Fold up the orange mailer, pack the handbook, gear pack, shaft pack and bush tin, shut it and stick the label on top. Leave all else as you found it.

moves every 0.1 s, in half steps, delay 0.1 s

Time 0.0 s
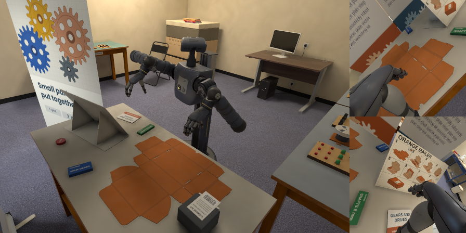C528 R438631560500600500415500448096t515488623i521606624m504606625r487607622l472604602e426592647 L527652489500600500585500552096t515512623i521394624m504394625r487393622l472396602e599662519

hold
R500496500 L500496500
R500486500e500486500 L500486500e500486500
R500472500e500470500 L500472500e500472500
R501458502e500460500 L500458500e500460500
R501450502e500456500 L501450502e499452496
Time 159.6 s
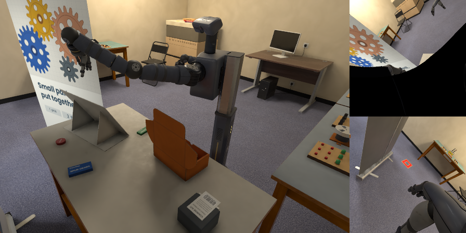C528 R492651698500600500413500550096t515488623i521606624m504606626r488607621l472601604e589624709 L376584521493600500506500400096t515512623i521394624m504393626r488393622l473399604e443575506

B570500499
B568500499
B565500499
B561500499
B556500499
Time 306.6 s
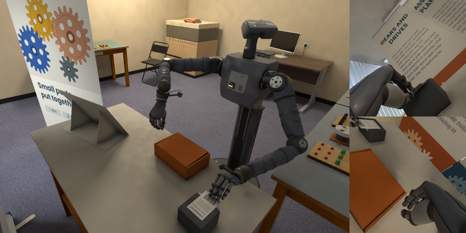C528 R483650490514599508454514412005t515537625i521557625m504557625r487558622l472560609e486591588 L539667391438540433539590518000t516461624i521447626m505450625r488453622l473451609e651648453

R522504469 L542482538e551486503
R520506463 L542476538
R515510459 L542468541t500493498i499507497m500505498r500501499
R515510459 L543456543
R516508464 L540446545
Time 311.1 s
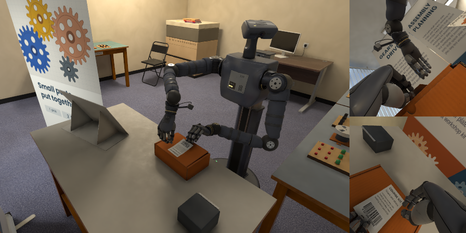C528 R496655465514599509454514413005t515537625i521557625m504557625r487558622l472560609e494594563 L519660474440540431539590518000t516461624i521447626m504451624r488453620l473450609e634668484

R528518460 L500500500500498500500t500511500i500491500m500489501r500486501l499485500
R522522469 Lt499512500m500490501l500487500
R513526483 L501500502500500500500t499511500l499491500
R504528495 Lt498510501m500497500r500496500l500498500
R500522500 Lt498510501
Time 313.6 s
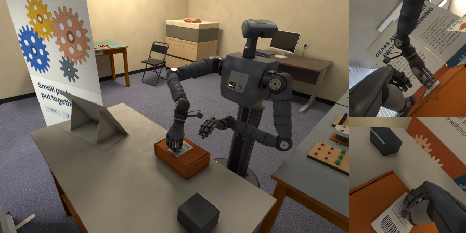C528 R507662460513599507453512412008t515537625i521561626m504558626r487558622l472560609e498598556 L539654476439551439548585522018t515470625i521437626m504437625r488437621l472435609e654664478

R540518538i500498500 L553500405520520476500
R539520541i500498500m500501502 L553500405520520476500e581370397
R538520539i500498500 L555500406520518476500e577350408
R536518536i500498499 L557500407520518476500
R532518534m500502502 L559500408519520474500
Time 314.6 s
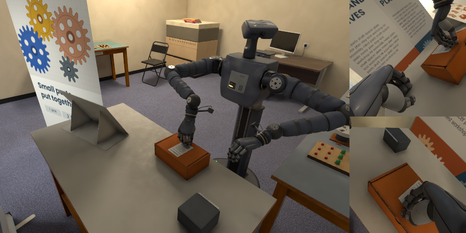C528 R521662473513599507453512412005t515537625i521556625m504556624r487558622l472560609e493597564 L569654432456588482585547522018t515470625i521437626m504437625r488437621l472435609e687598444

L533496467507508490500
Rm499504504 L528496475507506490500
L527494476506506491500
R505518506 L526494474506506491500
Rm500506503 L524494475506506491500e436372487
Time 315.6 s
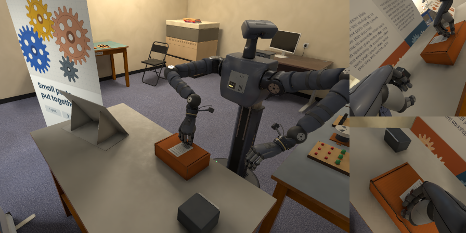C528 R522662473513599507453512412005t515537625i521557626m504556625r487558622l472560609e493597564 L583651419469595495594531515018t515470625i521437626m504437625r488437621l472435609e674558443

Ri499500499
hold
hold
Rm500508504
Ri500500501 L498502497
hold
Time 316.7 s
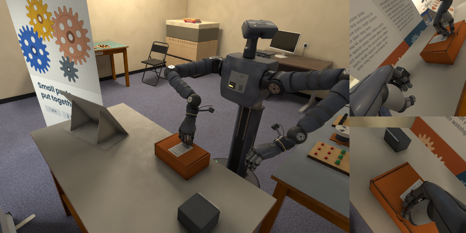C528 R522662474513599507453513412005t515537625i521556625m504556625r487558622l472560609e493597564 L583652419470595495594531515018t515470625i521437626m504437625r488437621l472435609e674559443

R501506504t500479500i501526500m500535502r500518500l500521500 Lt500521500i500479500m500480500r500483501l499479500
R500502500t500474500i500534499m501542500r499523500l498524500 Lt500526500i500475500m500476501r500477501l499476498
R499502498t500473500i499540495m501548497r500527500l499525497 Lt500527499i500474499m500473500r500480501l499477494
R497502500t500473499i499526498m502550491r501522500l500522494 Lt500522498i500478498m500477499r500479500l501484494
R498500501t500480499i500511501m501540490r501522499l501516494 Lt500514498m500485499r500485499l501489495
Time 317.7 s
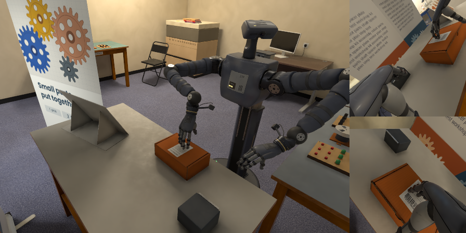C528 R523658474514599508454514413096t515488623i521604625m505615623r488607621l473601604e493595565 L583652419470595495594531515096t515512623i521394624m504394625r487394622l473397603e674559443

R469452539e482468547
R457452560e476474569
R446454576e476474586
R441458582e478478600
R441460579e486482594
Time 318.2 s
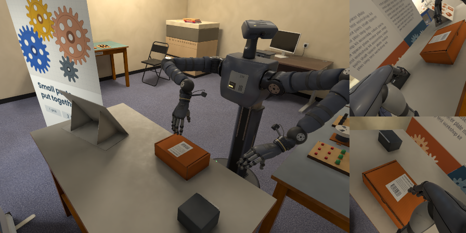C528 R512646489514599508453514413096t515488623i521604625m504607625r488607621l473601604e488588580 L583652419470595495594530515096t515512623i521394624m504394625r487393622l473397603e674559443

R445462574e493482589
R452468567
R465476550
R475484530
R489494513
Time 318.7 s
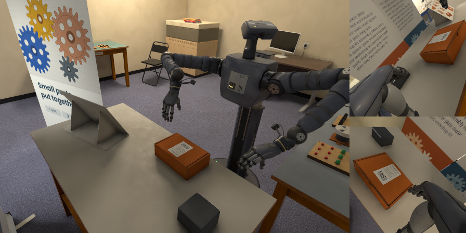C528 R500637506514599508454514412096t515488623i521604625m504607625r488607621l473601604e486584602 L583652419470595495594531515096t515512623i521394624m504394625r487393622l473397603e674558443

hold
R502500499
hold
hold
hold
L501498502
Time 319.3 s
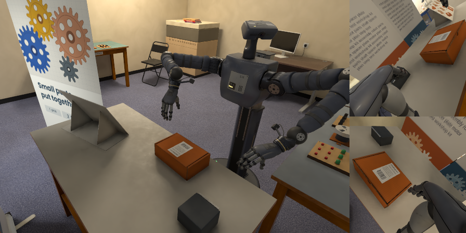C528 R499637507514599508454514413096t515488623i521604625m504607625r488607621l473601604e486584604 L583652419470595495594531515096t515512623i521394624m504394625r487393622l473397603e674559443

hold
hold
hold
hold
hold
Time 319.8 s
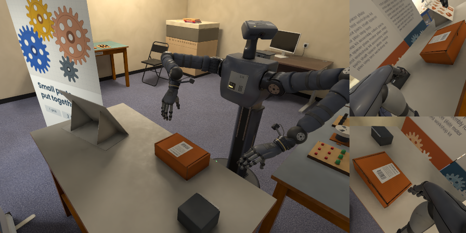C528 R499637507514599508454514413096t515488623i521604625m504607625r488607621l473601604e486584604 L583651419470595495594531515096t515512623i521394624m504394625r487393622l473397603e674558444

hold
hold
hold
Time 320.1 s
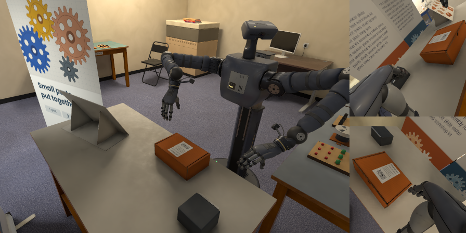C528 R499637507514599508454514413096t515488623i521604625m504607625r488607621l473602604e486584604 L583651419470595495594531515096t515512623i521394624m504394625r487393622l473397603e674558444

hold
hold
hold
hold
hold
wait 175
done
